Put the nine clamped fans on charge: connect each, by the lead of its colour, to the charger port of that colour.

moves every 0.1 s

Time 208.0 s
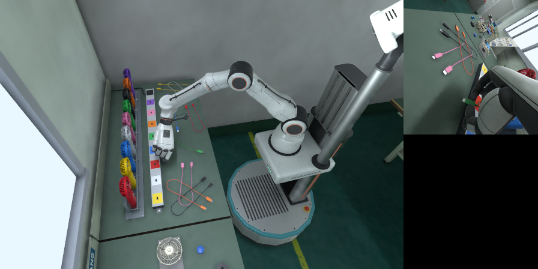C550 R446775436464593488518495402000t524551653i526581656m509563589r486561579l469559572e542659459

R501470508496506504500t500505499i501493497
R499476509492510504500t500504499i501494497
R498484510489513504500t501506499i502492496
R497489510488514504500t502507498i502491495
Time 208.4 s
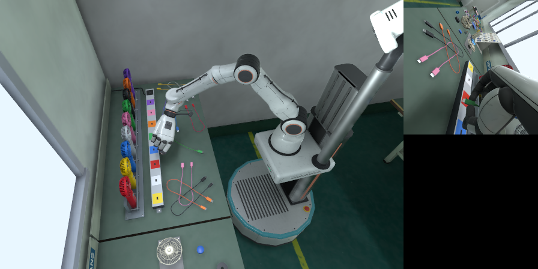C550 R445765440456588484502483401000t524551653i526581657m509564589r486561579l469559572e549653462

R497491509488514503500t502509497i502490494
R497492508488515503500t502510496i502488493
R498493508489515503500t501511496i502487493
R498494509489515503500t501511495i502486492
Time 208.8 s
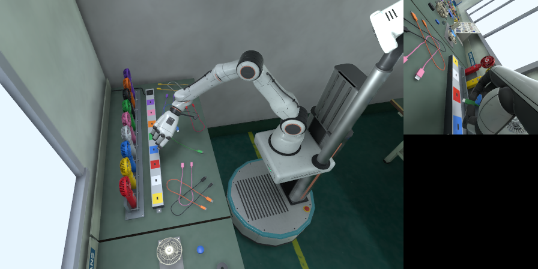C550 R443762444449583479481466408000t524552653i526580656m509564589r486561579l469559572e552650465

R498494509490516503500t502512495i503486492
R497494508491516504500
R497494508491516504500
R497495509491516503500
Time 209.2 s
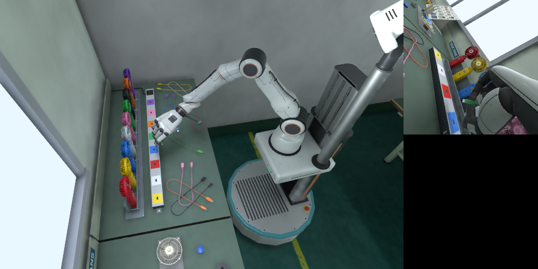C550 R441759448441578481462452421000t524553652i527580656m509564589r486561579l469559572e555648466

R496494510492517503500
R496494510493517503500
R496495510494517502500
R495496510494518502500
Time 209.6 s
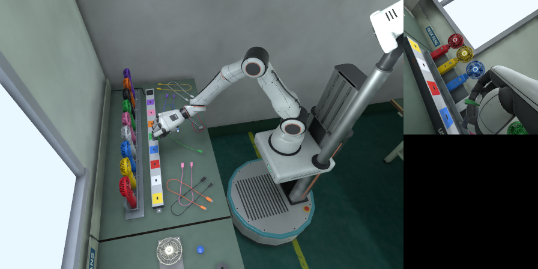C550 R438757453434575489445443440000t524553652i527580656m509564589r486561579l469559572e557646465

R495495510495518502500
R495496511495518502500
R494496511496519502500
R493496511496519502500
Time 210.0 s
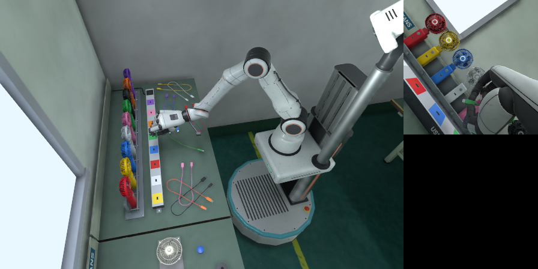C550 R435756459432573502432437462000t524553652i527580656m509564589r486561579l469559572e558644461

R493496511496519502500
R493497512497518501500
R493497512497518501500
R492497512496519501500
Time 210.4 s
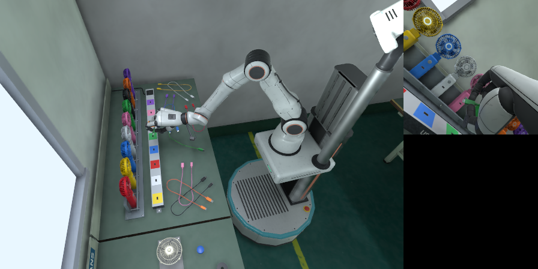C550 R432755466434573516425435487000t524553652i527580656m509564589r486561579l469559572e557644456

R492498511496519500500
R492498511496519500500
R492498512495519500500t502511497i502485491
R492499512494518500500
